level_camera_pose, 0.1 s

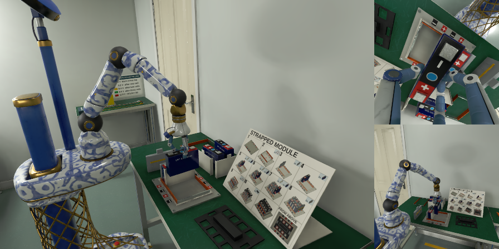R -53 477 964, 0 100 -2, -44 2 90, 29, tips 0 -35 147, 8 15 140, -6 15 140. Base. Camera 665, -2 34 94, 100 6 0
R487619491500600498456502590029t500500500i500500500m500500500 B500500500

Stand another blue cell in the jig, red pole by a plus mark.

R487629491500600497456503590014t500534485i487482488m512481488
